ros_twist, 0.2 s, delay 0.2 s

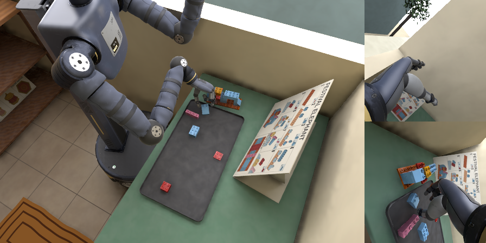R 480 -53 842, 11 -47 -88, 98 22 0, 27, tips 15 18 124, 15 76 125, 6 43 74, -10 40 66, -21 39 60. L 600 9 1360, 30 -95 -1, -95 -30 5, 96, tips 15 12 123, 21 -106 124, 4 -106 125, -13 -107 122, -28 -104 102. Camera 520 -726 1785, -12 51 -85, 99 14 -5

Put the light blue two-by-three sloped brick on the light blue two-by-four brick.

right_twist: {linear: {x: -0.001, y: 0.000, z: -0.064}, angular: {x: 0.00, y: 0.00, z: 0.00}}
right_gripper: {position: 0.027}
right_thumb: {thumb_x: 0.000, thumb_y: 0.000, thumb_z: 0.000}
right_index: {index_x: 0.000, index_y: 0.000, index_z: 0.000}
right_middle: {middle_x: 0.000, middle_y: 0.000, middle_z: 0.000}
right_ring: {ring_x: 0.000, ring_y: 0.000, ring_z: 0.000}
right_little: {little_x: 0.000, little_y: 0.000, little_z: 0.000}
left_twist: {linear: {x: 0.000, y: 0.000, z: 0.000}, angular: {x: 0.00, y: 0.00, z: 0.00}}
left_gripper: {position: 0.096}
left_thumb: {thumb_x: 0.000, thumb_y: 0.000, thumb_z: 0.000}
left_index: {index_x: 0.000, index_y: 0.000, index_z: 0.000}
left_middle: {middle_x: 0.000, middle_y: 0.000, middle_z: 0.000}
left_ring: {ring_x: 0.000, ring_y: 0.000, ring_z: 0.000}
left_little: {little_x: 0.000, little_y: 0.000, little_z: 0.000}
